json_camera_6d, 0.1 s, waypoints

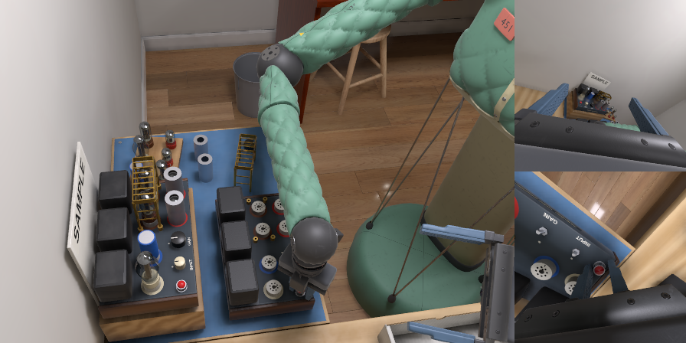R 98 261 1068, -4 63 78, 85 43 -30, 29. L 208 133 600, -96 -16 22, 21 -95 25, 110. Base. Camera 1061, 4 -62 -78
{"right": {"position": [0.098, 0.261, 1.068], "rotation": [0.521, -0.651, 0.553, 0.853, 0.426, -0.302], "gripper": 0.029}, "left": {"position": [0.208, 0.133, 0.600], "rotation": [-0.170, -0.285, -0.943, 0.213, -0.945, 0.247], "gripper": 0.110}, "base": [0.000, 0.000, 0.000]}

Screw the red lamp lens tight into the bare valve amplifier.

{"right": {"position": [0.098, 0.260, 1.067], "rotation": [0.044, -0.779, 0.626, 0.998, 0.057, 0.000], "gripper": 0.029}, "left": {"position": [0.208, 0.132, 0.601], "rotation": [-0.171, -0.287, -0.943, 0.213, -0.945, 0.249], "gripper": 0.110}, "base": [0.000, 0.000, 0.000]}
